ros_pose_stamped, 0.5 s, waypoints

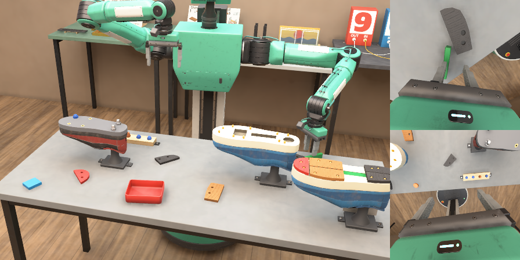R 482 -134 394, 0 0 -100, 0 -100 0, 110. L 443 486 34, -1 0 -100, -84 -54 1, 42. Base. Camera 2044 176 907, -89 -10 -45, -13 99 2
right_pose: {position: {x: 0.4825, y: -0.1341, z: 0.3940}, orientation: {x: 1.000, y: 0.000, z: -0.001, w: 0.001}}
right_gripper: {position: 0.1100}
left_pose: {position: {x: 0.4427, y: 0.4860, z: 0.0342}, orientation: {x: 0.876, y: -0.482, z: -0.004, w: 0.002}}
left_gripper: {position: 0.0420}
base: {forward: 0.0000, left: 0.0000, turn_left: 0.000}

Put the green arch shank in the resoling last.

right_pose: {position: {x: 0.4826, y: -0.1340, z: 0.3940}, orientation: {x: 1.000, y: 0.000, z: -0.001, w: 0.000}}
left_pose: {position: {x: 0.4799, y: 0.5104, z: 0.0374}, orientation: {x: 0.877, y: -0.480, z: -0.003, w: 0.001}}
